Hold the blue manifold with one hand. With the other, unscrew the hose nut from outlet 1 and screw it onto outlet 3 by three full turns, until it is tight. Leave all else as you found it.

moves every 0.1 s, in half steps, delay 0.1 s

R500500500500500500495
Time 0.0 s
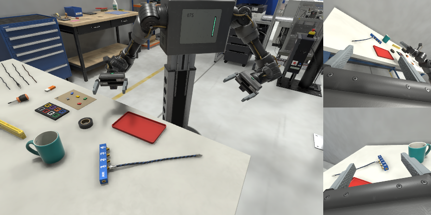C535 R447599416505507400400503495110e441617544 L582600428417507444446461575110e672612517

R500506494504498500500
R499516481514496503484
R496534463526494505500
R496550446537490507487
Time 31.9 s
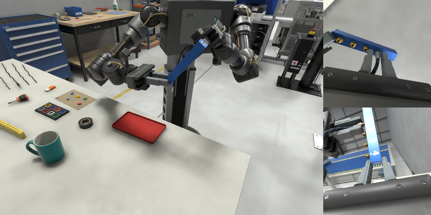C535 R508566380589491454455504411024e425600464 L522543378454505411547417471021e606585453

L501500502447506400500
L500498500447506399500
L500498500448506396500
L501500502448506398500
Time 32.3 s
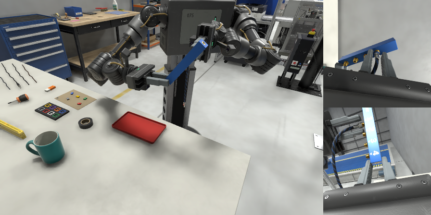C535 R508566380588491454454504411024e425600464 L522543378454504411480402505021e618566446

L501500502448506398500
L501500502448506398500
L502498499447504399500
L501500502447506399500
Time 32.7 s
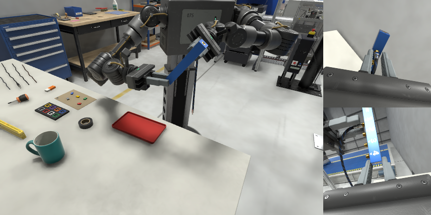C535 R508566380588491454454504411024e425600464 L522543378455504411424446536021e623543443

L499500503448506398500e490378506
L499500503448506398500
L500498500448506398500
L500498500448504398500
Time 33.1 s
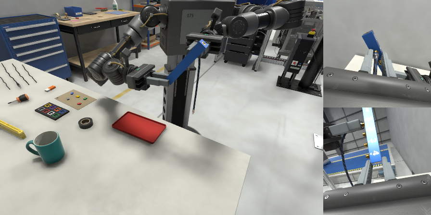C535 R508566380588491454454503411024e425600464 L522543378454504411414523546021e620520446

L501498502449504400500
L501500502448506398500
L501500502448506398500
L501498502447504399500e460450523
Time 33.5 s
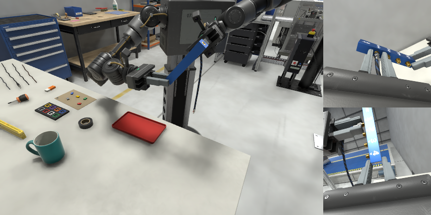C535 R508566380588491454454503411024e425600464 L522543378454505411456585527021e609501452

L501498502447504399500e486484508
L502502499448506398500e496496501
L504500499448506396500e478476515
L501498502447506399500
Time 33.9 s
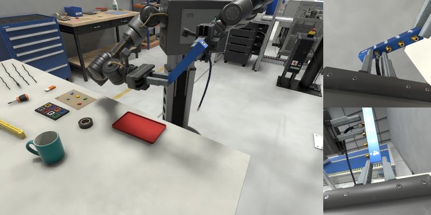C535 R508566380588491454454504411024e425600464 L522543377454505411524597493021e605497454

L498498505453504409500e442454534
L497498503462504427500e460472525
L500500500477502453500
hold
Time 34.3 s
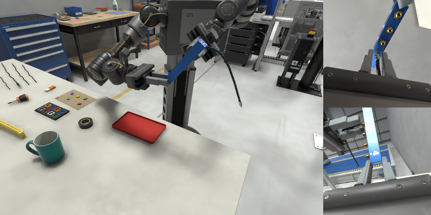C535 R507566380588491454454504411024e425600464 L522543378454505411567567469021e596490459

L504500500499500496500
hold
hold
hold
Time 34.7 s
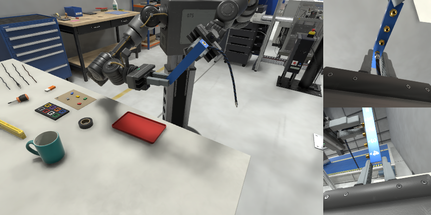C535 R508566380588491454454504411024e425600464 L522543378454505411569565468021e596490460

hold
L503498501
hold
hold
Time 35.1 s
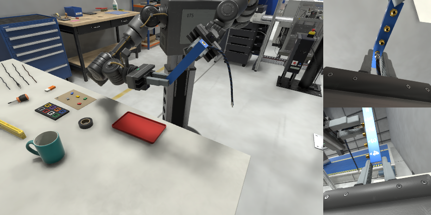C535 R508566380589491454454503411024e425600464 L522543378454505411568566468021e596490460

L499498503
hold
hold
hold
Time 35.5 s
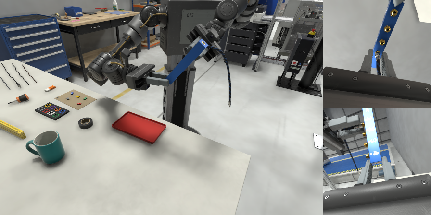C535 R508566380588491454454503411024e425600464 L522543378454505411568566468021e596490460

hold
hold
hold
hold
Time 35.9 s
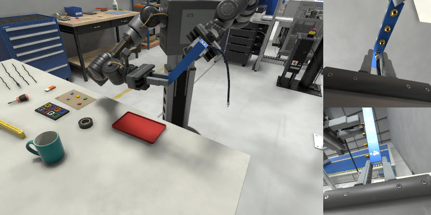C535 R508566380588491454454503411024e425600464 L522543378454505411568566468021e596490460

hold
hold
hold
hold
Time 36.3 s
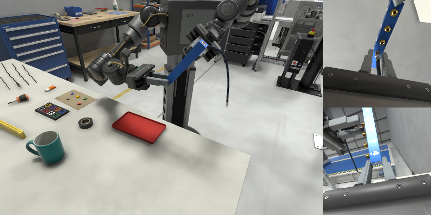C535 R508566380588491454454504411024e425600464 L522543378454505411568566468021e596490460

L501498502500500500479
hold
hold
hold
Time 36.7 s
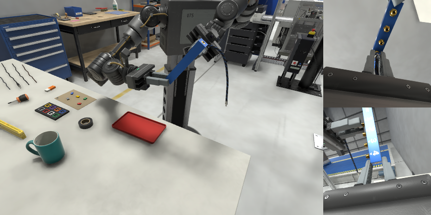C535 R508566380588490454455504411024e425600464 L522543378454505411569566468012e596490460

hold
L501500502506500515500
L503500501518498540500
L503500501533496566500
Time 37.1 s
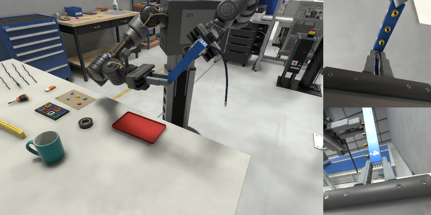C535 R507566380588490454455503411024e425600464 L522543378454504411561575473012e599492458

L504500500543494586500
L503500501550494598500
L503498501552494602500
L501498502552496602500
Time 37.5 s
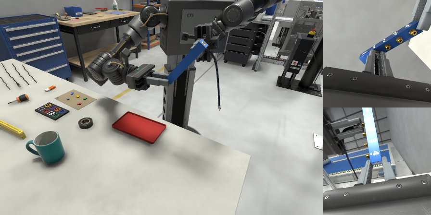C535 R508566380589491455455503411024e425600464 L522543378455504411502600504012e613506450

L501498502552496602500e554608468
L501498502552496602500
L501498502552494602500
L501498502552494602500
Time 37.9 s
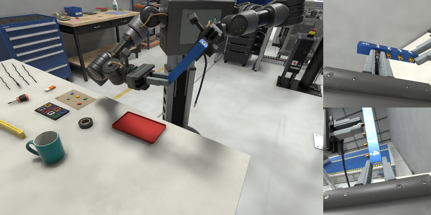C535 R508566380589491455455503411024e425600464 L522543378455505411438570535012e622528444

L501498502552494602500
L501498502552496602500
L501500502551494600500
L501500502552494602500
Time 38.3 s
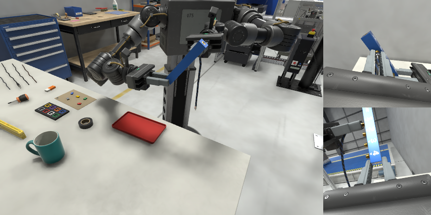C535 R508566380589491455455503411024e425600464 L523543378455505411411498545012e623551444

L501498502552494602500
L499498503552494602500
L501498502552494602500
L501500502553494601500
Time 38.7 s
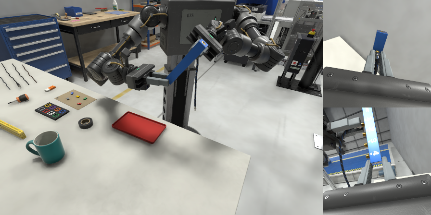C535 R508566380589491455455503411024e425600464 L523543378455505411438427528012e615573448

L501500502553494601500e426596542
L501500502551494600500
L501500504551494600500e436560539
L501498504553494601500e466528522
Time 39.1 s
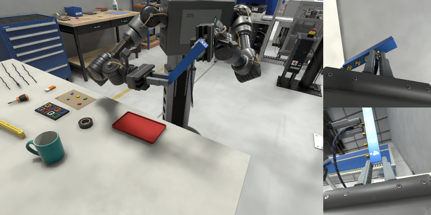C535 R508566380589491455455503411024e425600464 L523543378454504411502400494012e601589456

L502498506553494601500e488510509
L504500505548496593500e499504503
L502500506539496577500e504500499
L499498503527498552500e504498499
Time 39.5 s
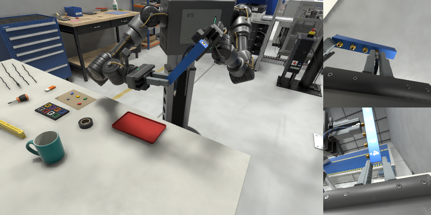C535 R508566380588491454454504411024e425600464 L523544378455504411560428466012e600591458

hold
hold
L501500502500500500500
hold
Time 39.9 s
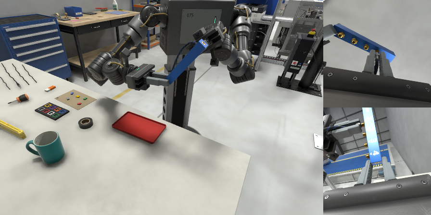C535 R508566380588491454454504411024e425600464 L523543379454504411568437462012e600591457

hold
hold
hold
hold
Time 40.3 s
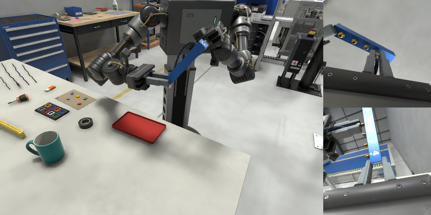C535 R508566380588491454454504411024e425600464 L523543379454505411568437462012e600591457

hold
hold
hold
hold
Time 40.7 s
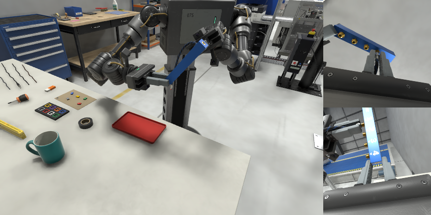C535 R508566380588491454454504411024e425600464 L523543379454505411568437462012e600591457

hold
hold
L501500502
L497506508
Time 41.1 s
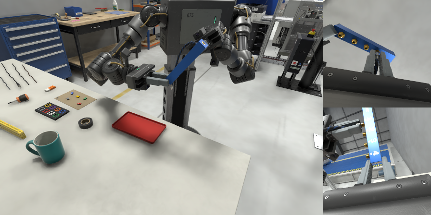C535 R508566380588491454454504411024e425600464 L523543379454504411568437462012e600591457

L493516516499500503500
L486528519
L480538519
L476542516
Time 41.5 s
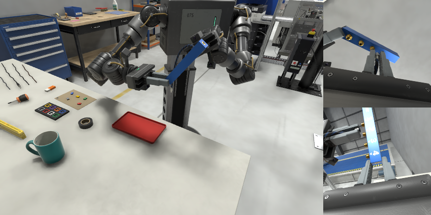C535 R508566380588491454454504411024e425600464 L520548382454503411568437462012e601593459

L477540513
L480530508
L484520504
L492510501
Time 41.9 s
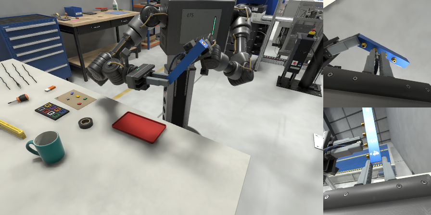C535 R508566380588491454454504411024e425600464 L516555383454504411568437462012e600595460

hold
hold
hold
hold
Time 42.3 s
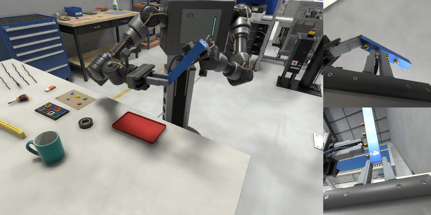C535 R508566380588491454454504411024e425600464 L516556383454504411568437462012e600595460

hold
hold
L500500500
L499500498502502499500
L498500494
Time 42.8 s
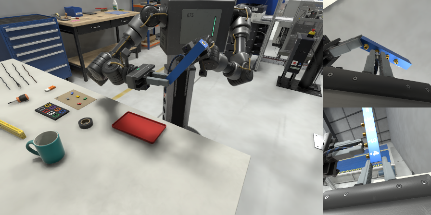C535 R508566380588491454454504411024e425600464 L516556383454504411568437462012e599595460

L498500494
L499500496
L497498499497500497500
L499498498486500475500
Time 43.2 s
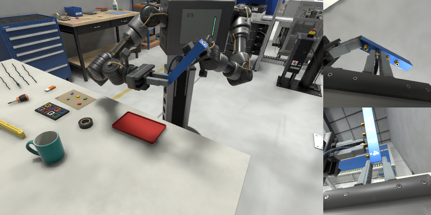C535 R508566380588491454454504411024e425600464 L515556382454504412567437462012e599595460

L499498498474502450500
L500498500461504425500
L500500500450504408500
L500498500447504399500
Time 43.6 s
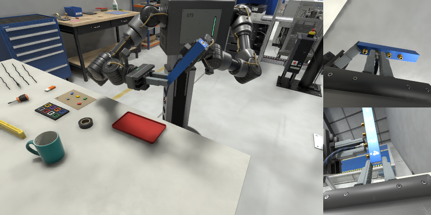C535 R508566380588490454454504411024e425600465 L515556382454504411530407480012e608584453

L500498500446504397500e549392455
L500498500446506397500
L500500500446506397500
L500500500446504397500
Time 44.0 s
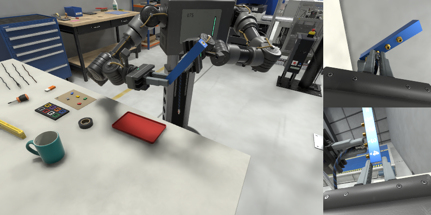C535 R508566380588491454454504411024e425600465 L515556382454504411461409516012e616563445

L498498501446504397500
L498498501446504397500
L499500503445506395500
L499500503446506397500
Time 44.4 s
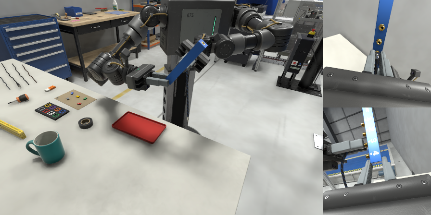C535 R508566380588491454454504411024e425600465 L515555382454504411416467542012e616540443

L499500503446504397500
L499500503446504397500
L499500503446504397500
L500498500446506397500e446408526
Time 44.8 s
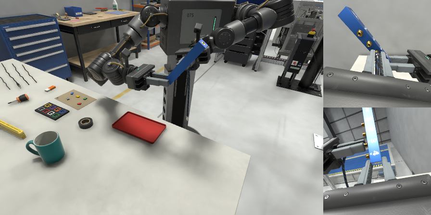C535 R508566380588491454455504411024e425600465 L515556382454504411421545542012e608518446

L500498500447504399500e467444520
L503500501447504399500e484478509
L503502501447504399500e494496502
L502500499447504399500e499494503
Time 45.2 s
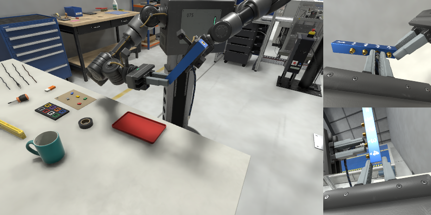C535 R508566380589491454454503411024e425600464 L515556382454504411475595517012e603511448

L501500502447504399500e479474513
L500500504447504399500
L500498506447504400500e446444532
L500498506454504413500e455458529
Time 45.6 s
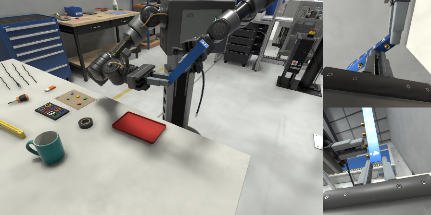C535 R508566380589491455455503411024e425600464 L515556382454503411543588481012e595503453

L503500503464504431500e476476516
L504500500479502459500
hold
hold
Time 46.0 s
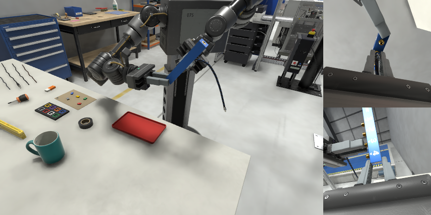C535 R508566380589491455455503411024e425600464 L515556382454504411569565467012e591500455

hold
hold
hold
hold
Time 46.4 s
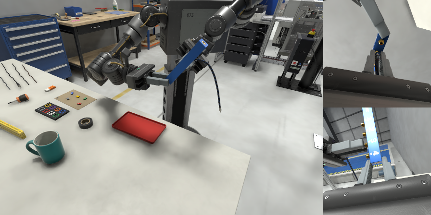C535 R508566380589491455455503411024e425600464 L515556382454504411569565467012e591500455

hold
L501498504
hold
hold
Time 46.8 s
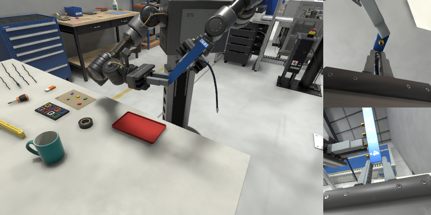C535 R508566380589491455455503411024e425600464 L515556382454504411569565467012e591500455

hold
hold
hold
L501498504501500502510
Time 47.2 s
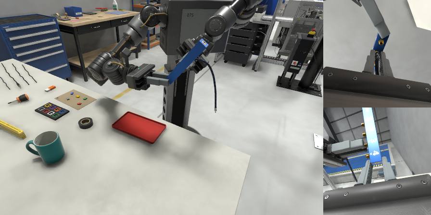C535 R508566380589491455455503411024e425600464 L515556382454504411569565467012e591500455

L501498504501500502509
hold
hold
L500500500504500505500
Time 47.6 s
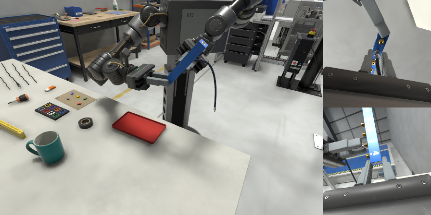C535 R508566380588491454454504411024e425600464 L515556383454504411569565467021e591500455

L500500500523500540500
L500500500543498582500
L502500499556494607500e587590452
L504498499559494614500
